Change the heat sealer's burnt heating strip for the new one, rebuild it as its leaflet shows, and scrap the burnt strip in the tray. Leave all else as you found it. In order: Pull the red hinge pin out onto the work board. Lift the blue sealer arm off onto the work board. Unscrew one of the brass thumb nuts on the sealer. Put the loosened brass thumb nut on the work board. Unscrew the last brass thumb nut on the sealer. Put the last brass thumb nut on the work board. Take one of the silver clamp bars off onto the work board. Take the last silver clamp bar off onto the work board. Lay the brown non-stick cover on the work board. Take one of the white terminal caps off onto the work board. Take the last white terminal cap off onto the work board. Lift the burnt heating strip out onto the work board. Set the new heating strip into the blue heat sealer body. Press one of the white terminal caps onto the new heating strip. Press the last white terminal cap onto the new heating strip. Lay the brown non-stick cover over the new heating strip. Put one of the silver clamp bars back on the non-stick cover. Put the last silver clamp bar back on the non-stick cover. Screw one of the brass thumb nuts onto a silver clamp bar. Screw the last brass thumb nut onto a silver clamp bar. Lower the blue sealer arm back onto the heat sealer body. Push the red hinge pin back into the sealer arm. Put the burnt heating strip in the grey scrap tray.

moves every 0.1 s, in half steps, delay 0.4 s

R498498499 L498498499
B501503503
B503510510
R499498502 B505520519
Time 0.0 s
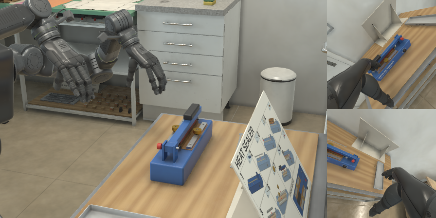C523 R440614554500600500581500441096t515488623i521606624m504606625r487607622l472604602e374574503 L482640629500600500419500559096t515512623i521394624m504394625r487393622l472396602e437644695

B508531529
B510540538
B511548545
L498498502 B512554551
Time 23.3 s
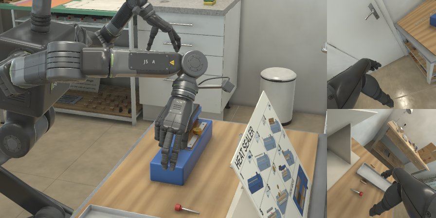C523 R506645522492600503464500407096t515488623i523603625m506605626r490540566l478539559e440590538 L498640741500600500402500518096t515512623i521394624m504394625r487393622l472396602e430645781

R500494528502484499500t500511501i500490500m500489500
R503496537502478499500t500511500m500488500
R506498557501466497500t500512500i500493499m500487500e493486500
R508500584499452498500t500512500i500490500m500488500e492482502
R510502608500438496500t500511500i500489500m500488500e490478503
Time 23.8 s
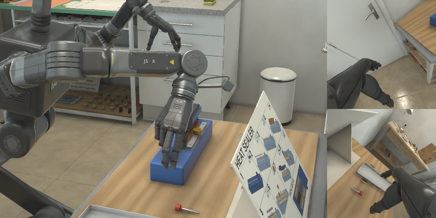C523 R506645523492600503466500406089t515496625i524597627m507601625r490540566l478539559e440590538 L498640741500600500402500518096t515512623i521394624m504394625r487393622l472396602e430645781

R512502618500432496500t500510500i500489500m500489500e495480508
R513500620501430495500t500502500i500496500m500495500
R512502618502430496500t500502500i500495500m500496500
R513502620502430496500t500499500i500499500m500499500
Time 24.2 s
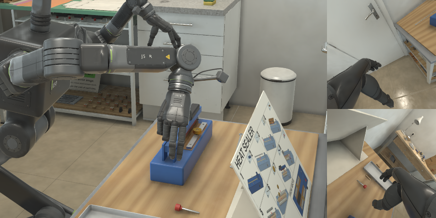C523 R507644534493600501487500401062t515509625i523587626m507585625r490540566l478539559e438587538 L498640741500600500402500518096t515512623i521394624m504394625r487393622l472396602e430645781

R513502617503432498500t500506499i500496499m500497499r500500499l501500499e514494515
R513502620503430498500t500502500i500498500m500499500l501500500e516492519
R513502617505430497500t500505500i500497500m500497500e515494517
R512504618505430497500t500511498i500493499m500494499r500500497l500500498
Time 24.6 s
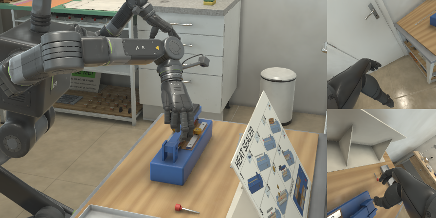C523 R510645557496600498533500406046t515516625i523577626m507576625r490540566l478539559e438584539 L498640742500600500402500518096t515512623i521394624m504394625r487393622l472396602e430645781

R512504616505432497500t499500500i501500500m500501500r500500501l500500501
R510510599503442498500t500497500r500500501
R507520568503460498500i500504501
R502524536503476498500e512508509
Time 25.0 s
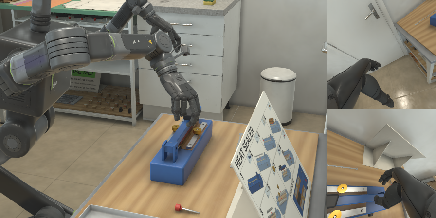C523 R513646581498600498572500431039t515520624i523574625m507574625r490540566l479539559e441583543 L498640742500600500402500518096t515512623i521394624m504394625r487393622l472396602e430645781

R500514512e503504501
R498502501
hold
hold
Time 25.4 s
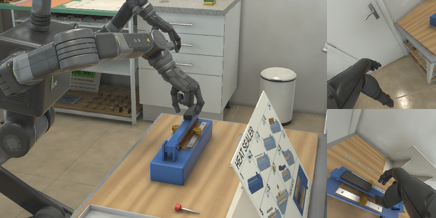C523 R515648600500600499593500463039t515520624i524574625m507574625r490540566l479539560e445585546 L499640742500600500402500518096t515512623i521394624m504394625r487393622l472396602e430645781

hold
hold
R499512498
R499526498500502500500
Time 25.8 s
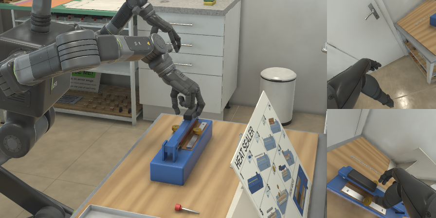C523 R516650602500600500594500467040t515520624i523574626m507574625r490540566l479539560e446586546 L498640741500600500402500518096t515512623i521394624m504394625r487393622l472396602e430645781

R497536499
R497534499t500503500i500496499m500498500
R497526499t500505500i500494499m500496500
R496518498i500495500m500496500
R499508498t500504500i500496500m500496500
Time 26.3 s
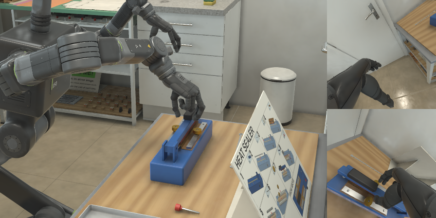C523 R516653602500600500594500466040t515520624i523574626m507574625r490540566l479539560e446587546 L498640742500600500402500518096t515512623i521394624m504394625r487393622l472396602e430645781

Rt500503500i500496500m500496500
Rt500503500i500495500m500496500
R497498499t500504500m500496500
Ri500496500m500496500
